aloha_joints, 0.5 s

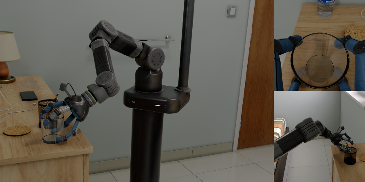R joints 31 64 55 83 61 -66 63, 739 -100 52, 62 -56 -55, -76 -26 -59, 92, tips 0 -54 147, 47 2 147, 3 54 147, -53 -2 147. Camera 1701 585 488, -90 -35 -25, -37 93 4
[0.539, 1.109, 0.960, 1.457, 1.065, -1.144, 1.094, 0.61, 0.000, -0.054, 0.147, 0.047, 0.002, 0.147, 0.003, 0.054, 0.147, -0.053, -0.002, 0.147]

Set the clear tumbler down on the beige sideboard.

[0.547, 1.080, 0.977, 1.469, 1.092, -1.152, 1.076, 0.65, 0.000, -0.058, 0.147, 0.051, 0.002, 0.147, 0.003, 0.057, 0.147, -0.057, -0.002, 0.147]
